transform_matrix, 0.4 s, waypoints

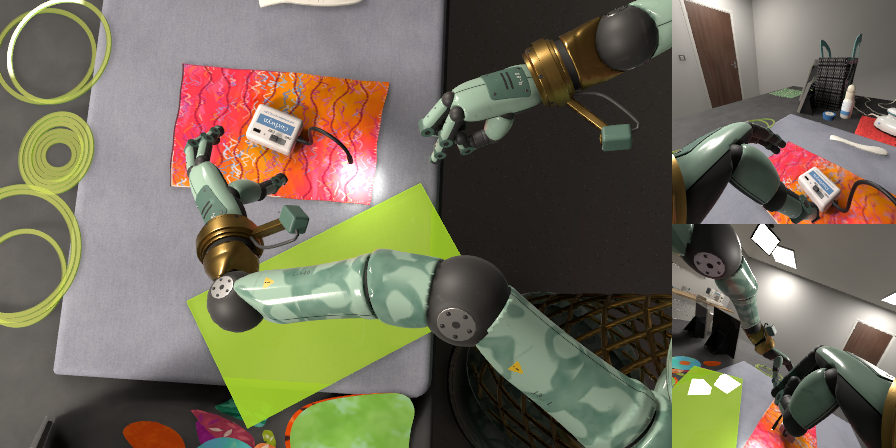R 419 121 1066, -3 60 -80, 60 66 46, 0, tips 18 37 68, 14 41 105, 5 37 62. L 564 260 990, 20 -68 -70, -97 -23 -4, 74, tips 13 4 104, 17 -83 105, 4 -83 106. Camera 332 351 1803, 14 -14 -98, -66 -75 2
right matrix: -0.802 0.597 -0.033 0.419 0.463 0.656 0.596 0.121 0.377 0.462 -0.802 1.066; gripper: 0.000; thumb: 0.018 0.037 0.068; index: 0.014 0.041 0.105; middle: 0.005 0.037 0.062
left matrix: 0.134 -0.971 0.197 0.564 -0.690 -0.234 -0.685 0.260 0.711 -0.044 -0.701 0.990; gripper: 0.074; thumb: 0.013 0.004 0.104; index: 0.017 -0.083 0.105; middle: 0.004 -0.083 0.106

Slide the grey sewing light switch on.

right matrix: -0.800 0.599 -0.032 0.420 0.469 0.657 0.590 0.121 0.375 0.457 -0.806 1.066; index: 0.014 0.040 0.105; middle: 0.005 0.036 0.063
left matrix: 0.133 -0.972 0.195 0.558 -0.690 -0.232 -0.685 0.272 0.711 -0.043 -0.702 1.003; gripper: 0.075; middle: 0.004 -0.084 0.105
